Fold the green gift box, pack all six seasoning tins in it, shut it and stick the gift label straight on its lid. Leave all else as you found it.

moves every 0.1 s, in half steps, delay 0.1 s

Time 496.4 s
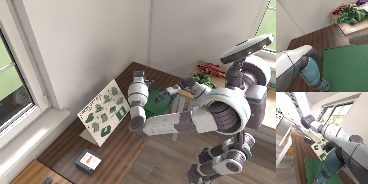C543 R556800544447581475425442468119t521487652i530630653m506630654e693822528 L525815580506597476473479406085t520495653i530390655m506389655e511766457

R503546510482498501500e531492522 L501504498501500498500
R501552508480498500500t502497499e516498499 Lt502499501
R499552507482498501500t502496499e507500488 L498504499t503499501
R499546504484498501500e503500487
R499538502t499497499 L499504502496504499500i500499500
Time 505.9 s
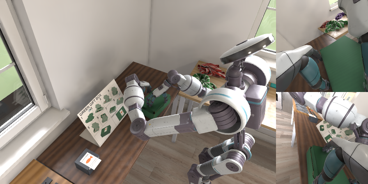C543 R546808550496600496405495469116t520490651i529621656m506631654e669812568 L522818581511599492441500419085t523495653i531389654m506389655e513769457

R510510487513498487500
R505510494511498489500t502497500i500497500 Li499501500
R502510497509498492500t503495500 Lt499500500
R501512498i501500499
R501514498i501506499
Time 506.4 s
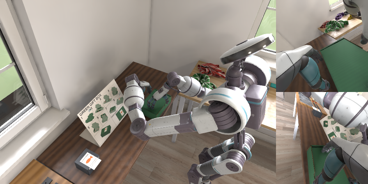C543 R547810548503600505405504468116t521488651i529616656m506631654e667811570 L522818581511599492441500419085t522495653i530389654m506389655e513769457

R501516498i501506500m500499501
R500516500t500499500i501506499m500498501
Ri500507498
Ri500507498
hold
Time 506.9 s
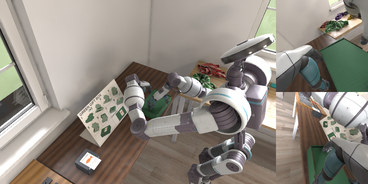C543 R547811548500600504405502468119t521486651i530626655m505631653e668811569 L523818581511599492441500419085t521495653i530389654m506389655e513769457

Rm501498502
hold
hold
hold
hold
Rm500498502
hold
hold
hold
hold
hold
hold
hold
hold
hold
hold
Rm501498501
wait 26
Rm500498502
hold
Rm500498501
hold
hold
hold
hold
hold
hold
hold
hold
hold
hold
hold
hold
hold
hold
R517506501492490497500 L494480498t500497500i499504500m500502500
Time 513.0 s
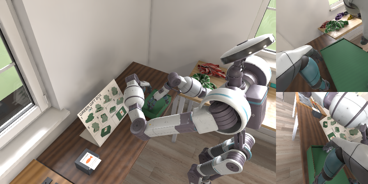C543 R547811548500600504405501468119t521486651i530629654m506630654e668811569 L523818581511599492441500419085t521495653i530389654m506389655e513769457

R531500499486482502500e533500503 L486460495t500494500i499507500m500506500
R528500504478486506500 L485444493t500491500i500510500m500509500
R515506507471494511500m501500500 L486444492t500489500i500511500m500511500
R507512511469498514500m500501499 L482442491t500489500i500511500m500511500
R504518511469500514500 L482446491t500490500i500511500m500511500
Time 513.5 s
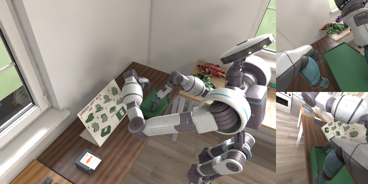C543 R552812549491598484409485460119t521486651i530629654m506629655e680812567 L519804579511599492441500419059t522482653i530404654m506402655e509764456

R496518515470502512500 L486450492t500491500i500511500m500511500
R489514517476502512500m500501500 L489458494t500491500i500510500m500511500e486476499
R485508516487500507500 L492478497t500491500i500504500m500505500
R482506514 Lt500497500i500503500m500504500
R477504513 Lt500497500
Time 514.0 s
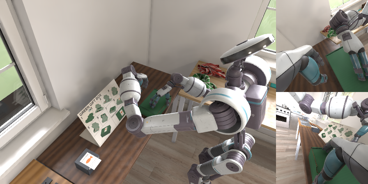C543 R549814552483593467411471464119t522485651i530629654m506630655e683814563 L516795578511599492441500419035t522470653i530415654m506415655e506759455

R476504514501500498500 L500502500
R479502514t499501501 Lt500492498i500505499m500503499
R481502511501500498500 Lt500498500i500500501m500501500
R487502507t499502501 Li500499500
hold
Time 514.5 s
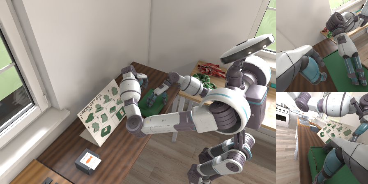C543 R544814555485594468411473464119t522485651i530629654m506630655e677813566 L516795578511599492441500419028t522466653i530418655m506417654e506760455

hold
Rt498502500
hold
Rt498501500
hold
Rt499499500
Rt499499499
hold
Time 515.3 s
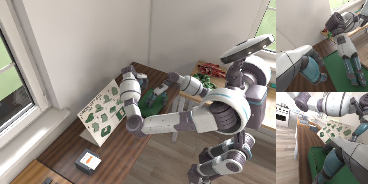C543 R544815555485594468411473464119t521487652i530629654m506630655e677813566 L516795578511599492441500419030t522467653i530417654m506417655e506760455

hold
Rt499500500
Rt500502500 L500500500
hold
Rt500505501
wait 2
Rt500502500
hold
R500500500t500501500
hold
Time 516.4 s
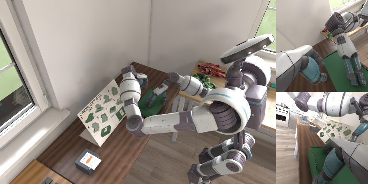C543 R544815555485593468411473464118t522491652i530629654m506630655e677813566 L516795578511599492441500419030t522467653i530417654m506417655e506760455

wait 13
R508482496t500506503i500497501m500499500 L491500475504494501500
R513462493t499506502i500493501m500495500e502498501 L483500447509486502500
R509440495t499503501i500490501m500492500e489494511 L474500419512478504500
R502430501503496500500t500498499i500490500m500490500e472486529 L470500401516474505500
R495440526510488497500t500496499i500491499m500490500e458472554 L466502393518472506500
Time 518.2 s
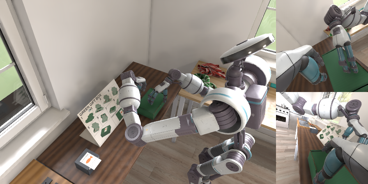C543 R546805554484593468411473464106t521496654i530620655m506624655e676812567 L512795566509600500451504413030t522467653i530417654m506417655e505761440

R491458551514478495500i500490500m500489500e452460569 L465502395518472506500
R490474565518472493500i500490500m500489500e451452573 L467504396516472505500
R491486567518472493500i500490500m500489500 L467506396518472503500
R493488565518472493500i500489500m500489500 L466502393518472503500
R493490565519472495500i500489500m500489500 L468502392516472505500
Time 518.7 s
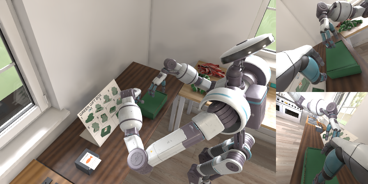C543 R544797569494598480420483442093t522492653i530604655m506607655e665802584 L503796538500598518475517405030t522467653i530417654m506417655e510761398

R491490567519472495500i500489500m500489500 L466504393518472506500
R493492565518472493500i500489500m500489500 L467506396518472506500
R491490564519472495500i500489500m500489500 L467504396518472506500
R491490561519472495500i500493500m500489500 L468504397516472505500
R495492549515478494500i500495500m500495500 L473504411514476505500
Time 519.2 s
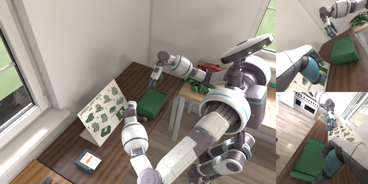C543 R542794589501600499440500420074t522492653i530585655m506587655e653787599 L493796507487593533502533406030t522467653i530417654m506417655e525740356

R496494535511486496500i500496500m500495500 L478504427512480504500e524408440
R496496528510488497500t500505501i500498500m500499500e490472523 L479504436510482503500e517414455
R498498522507492498500t500501500e496476522 L484502452508486503500
Rt500504500i500499500m500498500e499488512 L492502471
Rt500506500 L495504481502496501500
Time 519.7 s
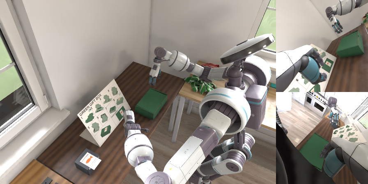C543 R541793596504600506448507415068t522495653i530582655m506584655e650781604 L488796493479590538513541410030t522467653i530417654m506417655e530723345

Rt500509500 L494500485502496501500
Rt500510500 L495502484502496501500
Rt500511500 L494500485503496500500
Rt500511500 L497502485503496500500
Rt500511500 L495502486502496501500
